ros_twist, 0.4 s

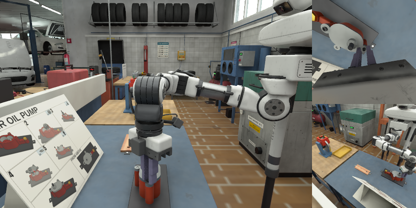R 659 289 85, 0 1 -100, -75 66 0, 16. Base. Camera 605 741 383, 8 -97 -23, -100 -8 0

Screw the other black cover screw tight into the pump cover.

twist: {linear: {x: 0.001, y: 0.000, z: 0.000}, angular: {x: 0.00, y: 0.01, z: 2.01}}
gripper: {position: 0.016}
cmd_vel: {linear: {x: 0.000, y: 0.000}, angular: {z: 0.000}}
